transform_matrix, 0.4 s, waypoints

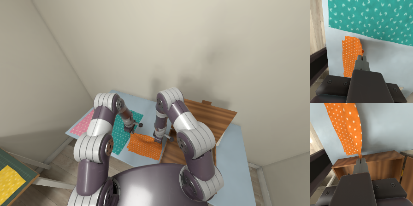R 348 -92 149, -1 0 -100, 87 -48 -1, 2. L 456 118 149, 0 0 -100, 87 -49 0, 2. Base. Camera 23 -11 928, 68 -9 -73, -14 -99 0
right matrix: 0.484 0.875 -0.015 0.348 0.875 -0.484 -0.004 -0.092 -0.011 -0.011 -1.000 0.149; gripper: 0.002
left matrix: 0.490 0.872 -0.004 0.456 0.872 -0.490 0.001 0.118 -0.001 -0.004 -1.000 0.149; gripper: 0.002
base: 0.000 0.000 0.000

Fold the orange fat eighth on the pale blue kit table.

right matrix: 0.488 0.873 -0.006 0.391 0.873 -0.488 -0.004 -0.116 -0.007 -0.004 -1.000 0.103; gripper: 0.000
left matrix: 0.488 0.873 0.011 0.499 0.873 -0.488 0.001 0.093 0.006 0.009 -1.000 0.103; gripper: 0.005
